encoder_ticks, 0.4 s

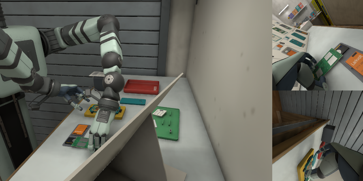R joints 119 5 48 141 -2 55 -118, 330 84 40, 74 21 -64, -28 96 0, 40, tips 12 3 104, 13 75 105, 5 36 63, -8 34 56. L joints 108 13 54 88 18 -20 -72, 491 -56 1, -12 -5 -99, -28 96 -1, 30, tips 12 -10 91, 13 -69 91, 5 -37 62, -8 -34 55. Torso joints 670. Base. Camera 773 -390 376, -37 83 -41, 91 41 1
3401,2103,2595,3656,2027,2672,702,40,12,3,104,13,75,105,5,36,63,-8,34,56,3280,2192,2658,3051,2249,1823,1223,30,12,-10,91,13,-69,91,5,-37,62,-8,-34,55,670,0,0,2048

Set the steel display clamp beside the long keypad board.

3402,2101,2596,3655,2029,2672,705,20,12,17,104,13,59,105,5,36,63,-8,34,56,3341,2246,2656,3123,2261,1820,1229,29,13,-11,91,13,-67,91,5,-37,62,-8,-33,55,670,0,0,2048
